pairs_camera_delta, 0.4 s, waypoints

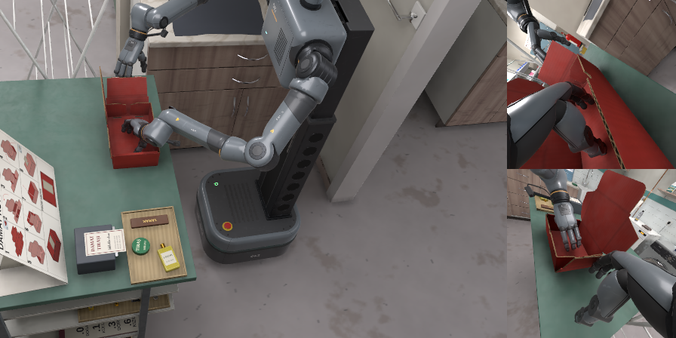R -430 -340 2003, -3 67 74, -51 63 -59, 76, tips 17 1 123, 28 93 124, 6 93 125, -17 93 121. L -418 -95 1929, -52 53 66, 24 84 -48, 77, tips 14 -1 124, 28 -93 125, 6 -95 125, -17 -94 121. Base. Camera 1580, 20 -57 -79

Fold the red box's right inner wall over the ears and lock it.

R: position x=+1 y=+5 z=-17 rotation rx=+1.5 ry=-2.6 rz=-1.6 thumb thumb_x=+0 thumb_y=+0 thumb_z=+0 index index_x=+0 index_y=+0 index_z=+1 middle middle_x=+0 middle_y=+0 middle_z=+0 ring ring_x=+0 ring_y=+0 ring_z=+0 | L: position x=-2 y=+10 z=+10 rotation rx=-0.5 ry=+0.5 rz=-0.7 grip=+2 thumb thumb_x=+3 thumb_y=+1 thumb_z=+0 index index_x=+0 index_y=-2 index_z=+0 middle middle_x=+0 middle_y=+0 middle_z=+0 ring ring_x=+0 ring_y=+0 ring_z=+0 | base forward=+0 left=+0 turn_left=+0.0
